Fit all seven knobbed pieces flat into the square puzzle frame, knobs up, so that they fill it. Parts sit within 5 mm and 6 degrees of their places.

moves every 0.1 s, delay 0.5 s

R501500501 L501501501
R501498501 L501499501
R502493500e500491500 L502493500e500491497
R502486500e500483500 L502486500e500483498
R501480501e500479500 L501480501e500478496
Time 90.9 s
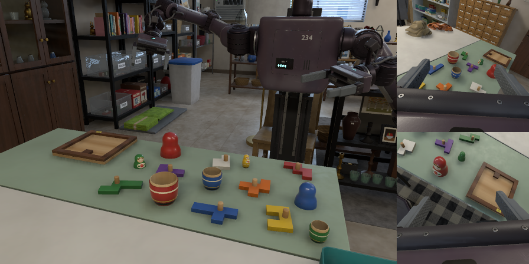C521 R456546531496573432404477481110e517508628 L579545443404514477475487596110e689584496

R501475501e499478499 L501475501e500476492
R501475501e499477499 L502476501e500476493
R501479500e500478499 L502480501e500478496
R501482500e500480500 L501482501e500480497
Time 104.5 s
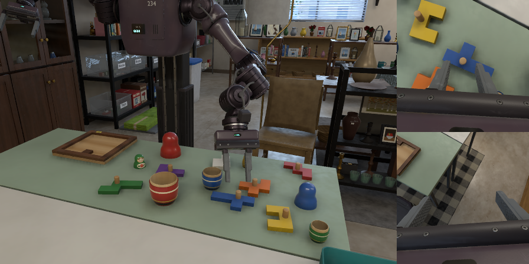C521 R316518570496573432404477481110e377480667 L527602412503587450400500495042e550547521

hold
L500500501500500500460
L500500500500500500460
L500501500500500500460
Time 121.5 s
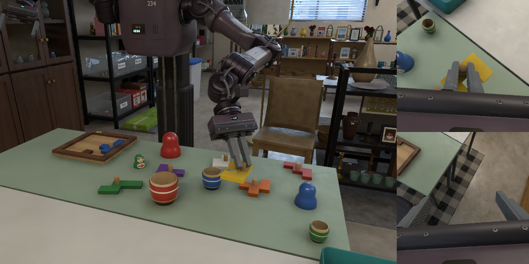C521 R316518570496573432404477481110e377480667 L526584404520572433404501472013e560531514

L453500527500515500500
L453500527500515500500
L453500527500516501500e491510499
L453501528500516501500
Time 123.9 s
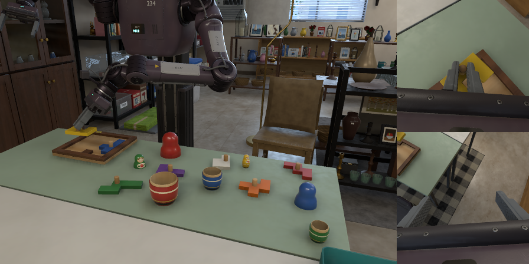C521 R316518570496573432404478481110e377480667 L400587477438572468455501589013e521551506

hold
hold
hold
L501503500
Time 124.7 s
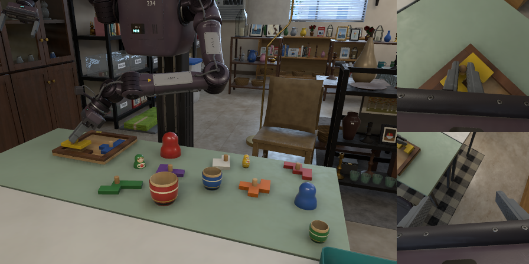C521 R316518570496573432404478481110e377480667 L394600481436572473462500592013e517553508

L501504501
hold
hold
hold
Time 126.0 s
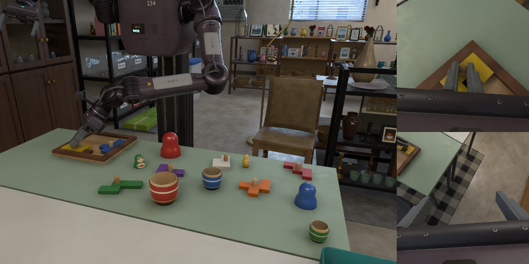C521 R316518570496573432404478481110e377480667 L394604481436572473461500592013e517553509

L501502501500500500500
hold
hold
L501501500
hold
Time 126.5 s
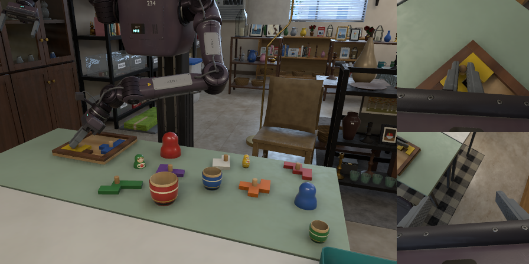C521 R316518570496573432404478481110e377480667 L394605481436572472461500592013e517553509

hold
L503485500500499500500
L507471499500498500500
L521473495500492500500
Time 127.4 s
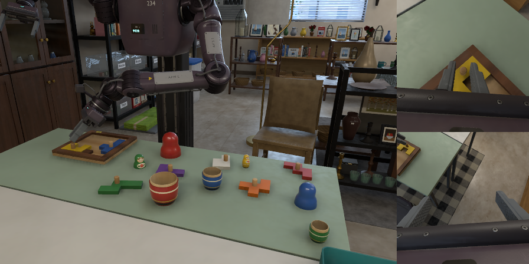C521 R316518570496573432404478481110e377480667 L398596480438572469456500590024e520552508

L547500490500481500500
L547500490500481499500
L547500491500481499500
L547500492500481500500
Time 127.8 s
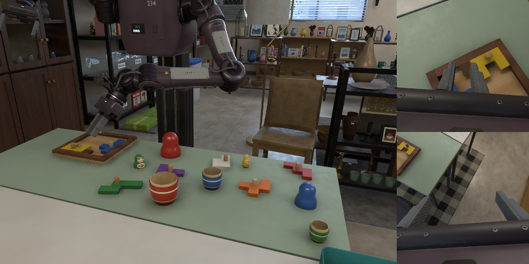C521 R316518570496573432404478481110e377480667 L418593475450573454432500574033e535551512

L547500492500481500500
L548501492500481499500
L548501492501481499500
L548501492501481500500
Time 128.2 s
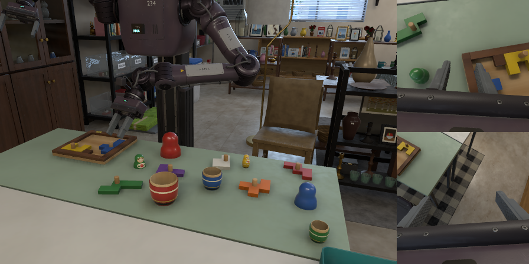C521 R316518570496573432404478481110e377480667 L439592471466573441414500551042e547545515

L548501493500482500500
L547501493500482500500
L547501493500481500500
L548501493501481499500
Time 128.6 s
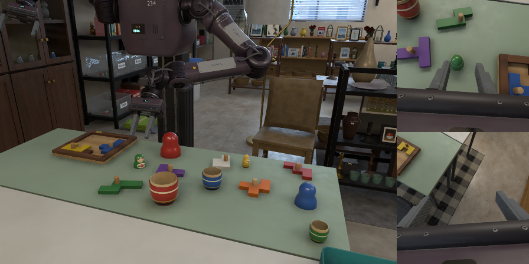C521 R316518570496573432404478481110e377480667 L457591467482574435404500528042e554540517

L548501493501481499500
L548502495500481500500
L547502494500481500500
L547502494500481500500
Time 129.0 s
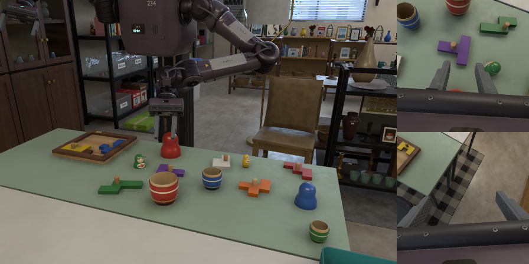C521 R316518570496573432404478481110e377480667 L478591464500574433400500500042e563537524

L547502495500481500500
L547502494501481500500
L547503494501481500500
L546503495500481500500
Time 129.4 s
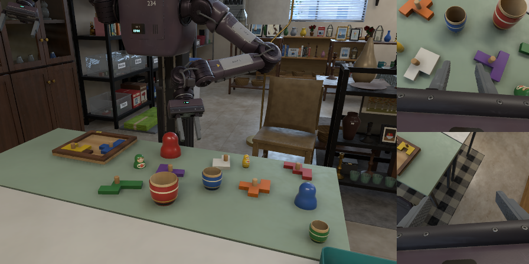C521 R316518570496573432404478481110e377480667 L501591460521575438405500467042e567540540

L546503495500481500500
L546503495500481500500
L546503496500481500500
L545505495500481500500
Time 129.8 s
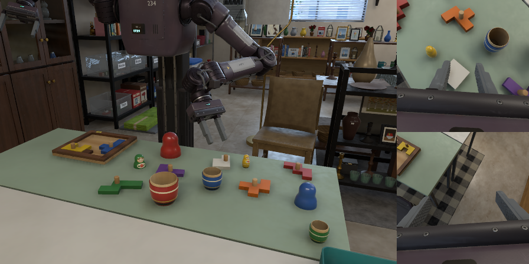C521 R316518570496573432404478481110e377480667 L520592458536576446417500444042e566544549

L545503495500481500500
L545503496500482500500
L544505496500482501500
L541503496500483501500
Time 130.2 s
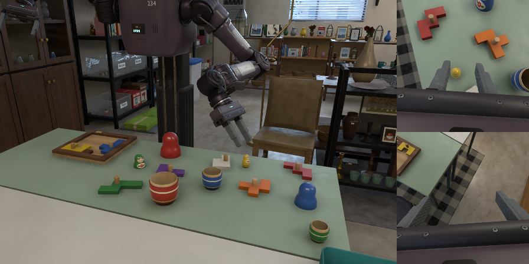C521 R316517570496573432404477481110e377479667 L540592455550576459436500423042e561549554

L532508497500486500500
L522512498500490499500
L512509500
L504503500499499500500
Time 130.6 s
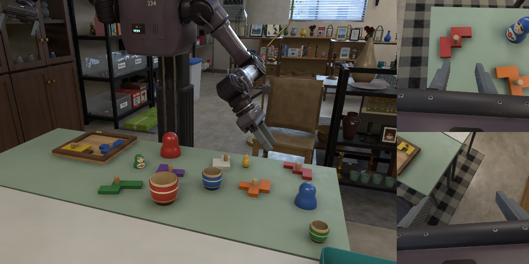C521 R316518570496573432404478481110e377479667 L560594453559577475461500408042e557553553

hold
hold
hold
L500501501
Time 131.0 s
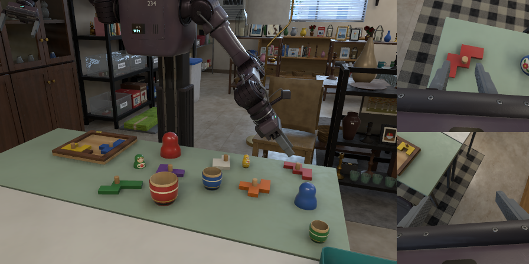C521 R316518570496573432404477481110e377480667 L573597452562577487479501402042e556554548

L503505500
L509513497
L512518495
L511519495
L509517497
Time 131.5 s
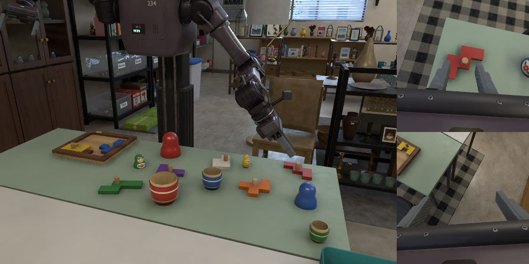C521 R316518570496573432404477481110e377480667 L573597452562577487479500402042e556554548

L506514498
L504509499
L502504500
hold
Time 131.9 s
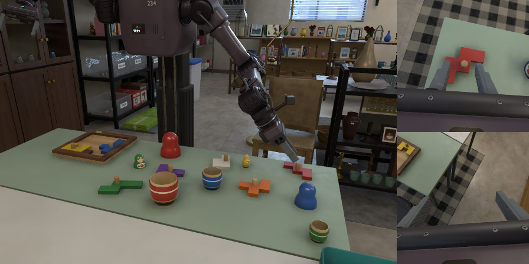C521 R316518570496573432404477481110e377480667 L576602450562577487479500402042e556553547

hold
L500501501501500500460
L500501501501500500460
L501501501500500500460
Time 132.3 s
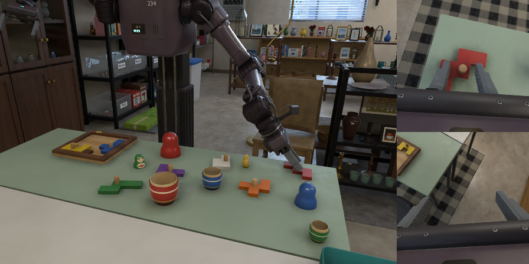C521 R316518570496573432404477481110e377480667 L579608449562577487479500402042e556553545

L501501501
L500501500500500500460
hold
hold
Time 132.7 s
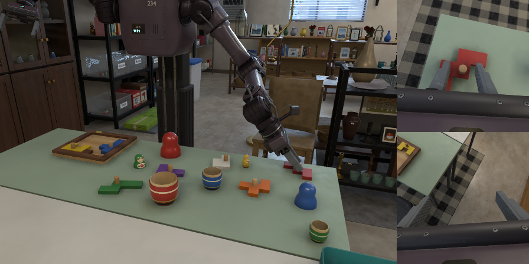C521 R316518570496573432404477481110e377480667 L579608449562577487479501402042e556553545

hold
L501498501
L501493501
L500487501
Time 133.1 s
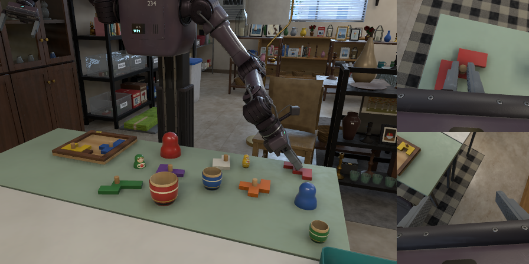C521 R316518570496573432404477481110e377480667 L579608449562577487479501402013e556553545

L500483501
L500482501
L500484501
L500490500
L501496500
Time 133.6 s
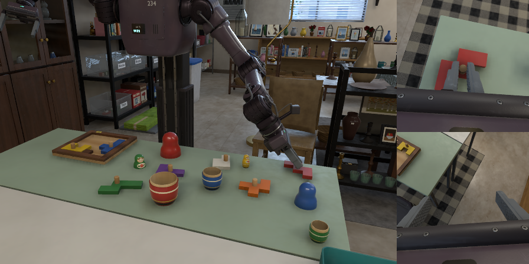C521 R316518570496573432404477481110e377480667 L579607449562577487479501402013e556553545

hold
hold
L500501501
hold
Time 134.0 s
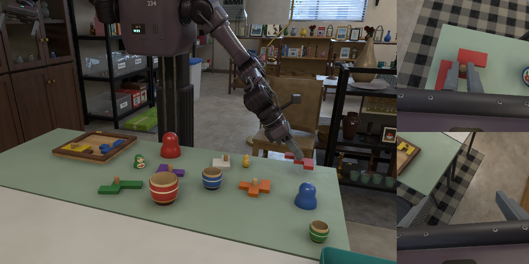C521 R316518570496573432404477481110e377480667 L579599449562577487479501402013e555553546

hold
L499501501
hold
L499501501
L500501501
hold
L500498501
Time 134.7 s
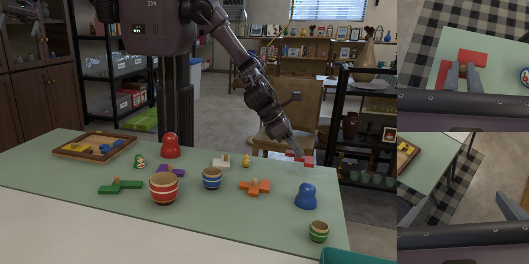C521 R316518570496573432404477481110e377480667 L579597449562577487479501402013e555553546

L500485501
L498470501500501500500
L486464503500504500500
L472467505500508500500
L460479507500512500500
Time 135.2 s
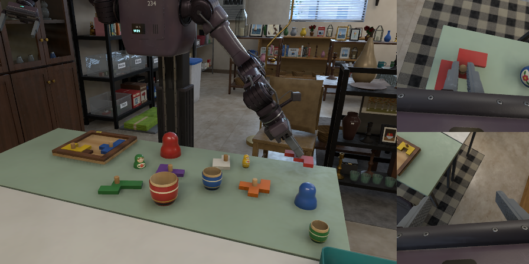C521 R316518570496573432404477481110e377480667 L579598449562577487479501402013e555553546

L453491508500514500500
L449497508500515500500
L449499508500517500500
L449500508500518500500e501499507
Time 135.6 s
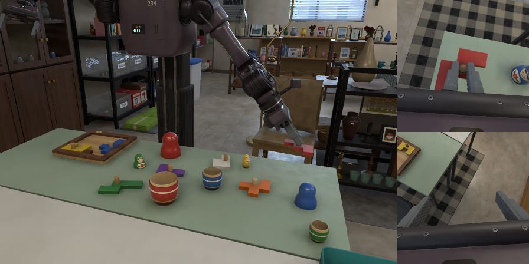C521 R316518570496573432404477481110e377480667 L574585450562577484475500403013e553555547

L449500507500518501500e502499504
L450500507500518501500e501500502
L452500507500518500500
L454500507500519500500
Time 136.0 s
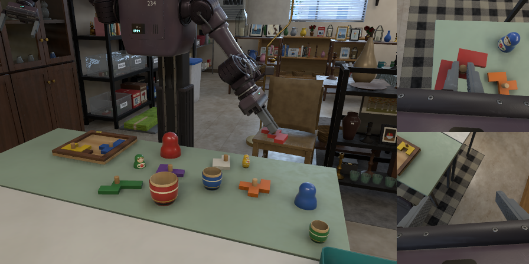C521 R316518570496573432404477481110e377480667 L556580453558577473457500410013e553556551

L457500506500519501500
L459500506500518501500
L460500506500518500500
L461501506500519500500
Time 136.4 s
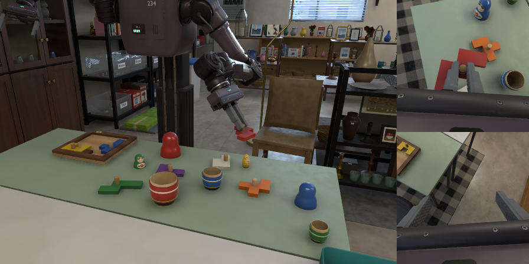C521 R316518570496573432404477481110e377480667 L533579456548577458434500425013e554555554

L462501506500519501500
L464501506500518501500
L466501506500518500500
L467501506500519500500
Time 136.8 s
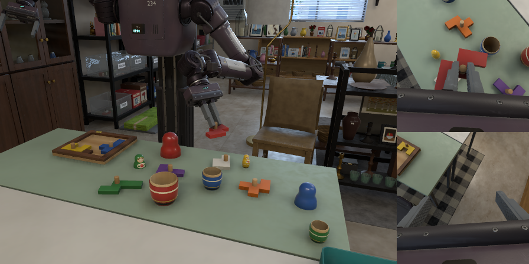C521 R316518570496573432404478481110e377480667 L513579459534577446415501447013e555555552

L468501506500519501500
L469502507500518501500
L470502506500518500500
L471502506500518500500
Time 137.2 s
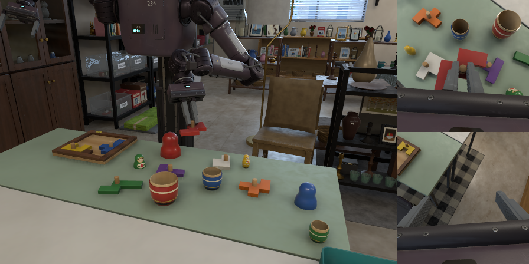C521 R316518570496573432404478481110e377480667 L496579461518577439404500473013e555555549

L472502506500518501500
L473502506500519501500
L475503507500519500500
L476503507500518500500
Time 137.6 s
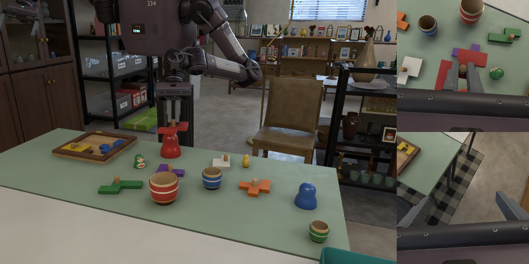C521 R316518570496573432404478481110e377480667 L481578464500577436400501501013e552556549

L476502506500518500500e454518517
L477503506500518500500e447517515
L477503507500518501500e447513508
L477503507500518501500e448509500
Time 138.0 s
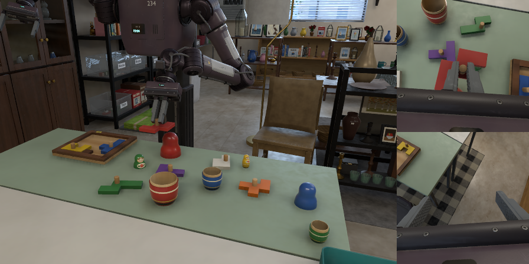C521 R316518570496573432404478481110e377480667 L468579466482577439404500529013e544562551

L478503507500518500500e454505490
L478503507500518500500e474501476
L477503507500518500500e501497463
L478504507501519500500e520493456
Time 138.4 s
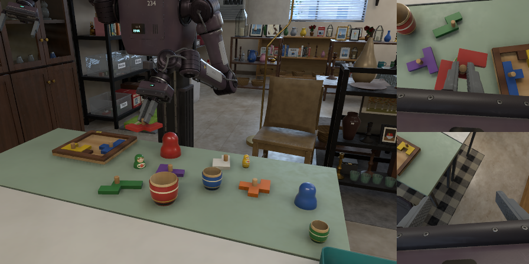C521 R316518570496573432404478481110e377480667 L457579469466577447416501555013e528568557

L480504507501519500500e523489457
L480503507500518500500e517488461
L480503507500518500500e511489464
L480502508500518501500e507487465
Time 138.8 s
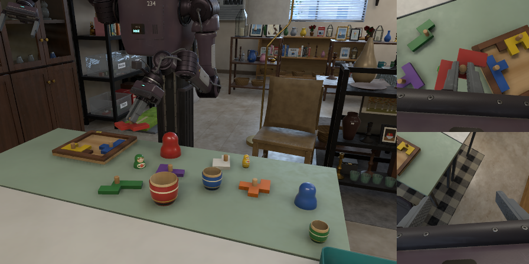C521 R316518570496573432404478481110e377480667 L446579472452577458435501576013e513571553

L480501508500519501500e505485465
L480502507500519500500e503482464
L480502507500518500500e501480464
L481502507501518501500e498480466
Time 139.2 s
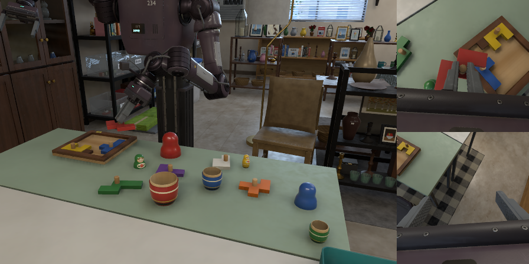C521 R316518570496573432404477481110e377479667 L436580474442577473459501591013e521567537

L481504507501518501500e495480469
L482514507500517500500e494482474
L485525507499515500500e494485480
L491533504500510501500e500489487
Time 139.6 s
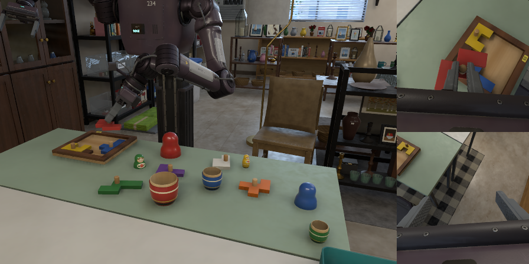C521 R316518570496573432404478481110e377480667 L427581478437577491487501599013e523561522

L498535501500504501500e505492493
L501530500e504497499
L502522501
L502513501
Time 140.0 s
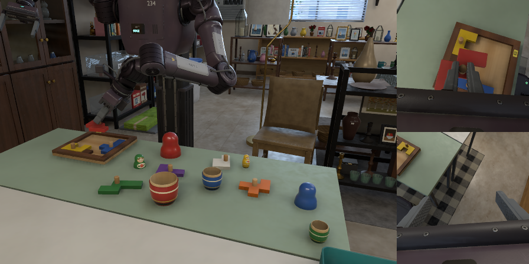C521 R316518570496573432404478481110e377480667 L418584481437577509514500599013e522553509

hold
hold
hold
L501500501
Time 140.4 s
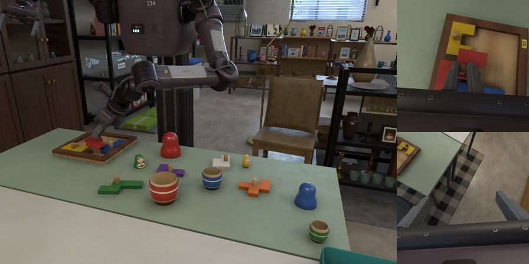C521 R316518570496573432404478481110e377479667 L415597482438577515524500597013e523550506

hold
L502500500
L502500500
hold
hold
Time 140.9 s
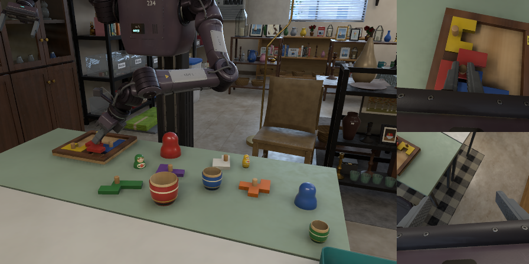C521 R316518570496573432404478481110e377479667 L415601482438577515523500597013e523550507

L503501500
L504503499
hold
L502503500
L501504501
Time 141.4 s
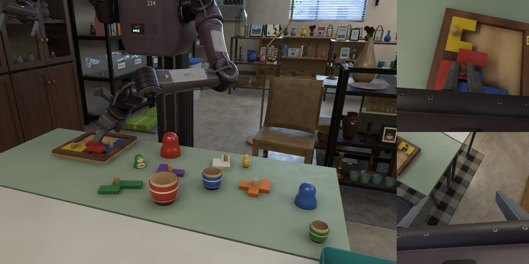C521 R316518570496573432404478481110e377479667 L415600482438577515523500597013e523550507

L501504501
L501503501
L501503500
hold
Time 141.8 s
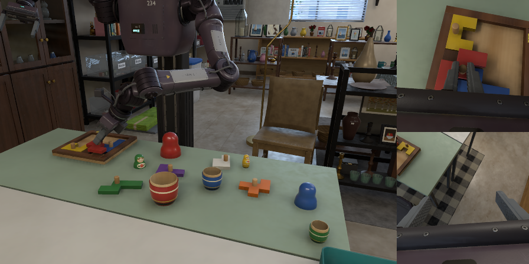C521 R316518570496573432404478481110e377479667 L416601481438577515523500597013e524550507

hold
hold
L501503501
L501505501
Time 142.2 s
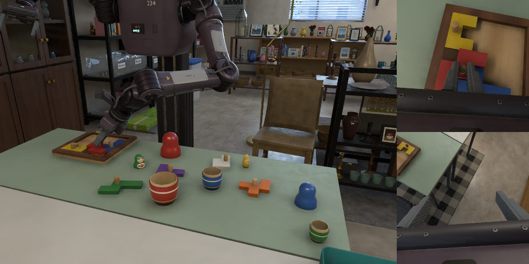C521 R316518570496573432404478481110e377479667 L416602481438577515523500597013e524550507

L501506501
L501505500
L501503500
hold
hold
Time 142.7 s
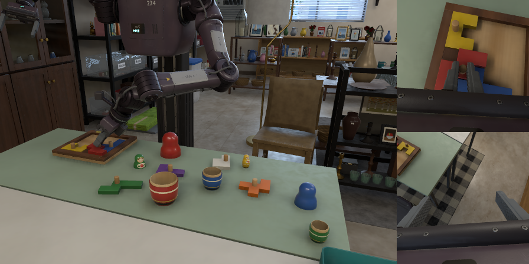C521 R316518570496573432404478481110e377479667 L416603481438577515523500597013e524551507

L501501500500500500514
L501501500500500500511
hold
hold
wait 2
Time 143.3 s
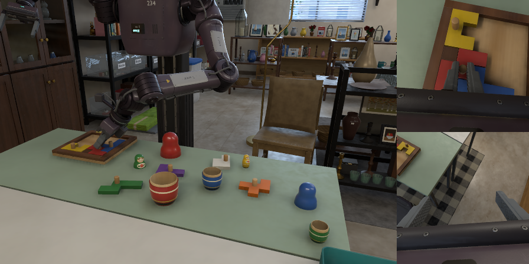C521 R316518570496573432404478481110e377479667 L416605481438577515523500597013e524551508

hold
hold
hold
hold
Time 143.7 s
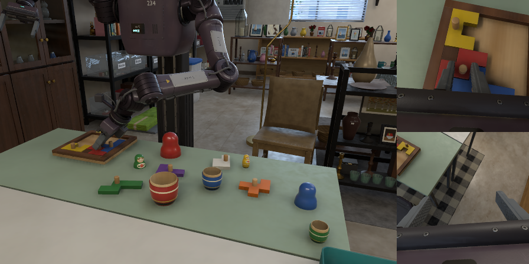C521 R316518570496573432404478481110e377479667 L416605481438577515523500597026e523551508

hold
hold
hold
L502501500
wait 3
L503486500500499500500
L508472498500498500500
L523473491500496500500
L539481485500493500518
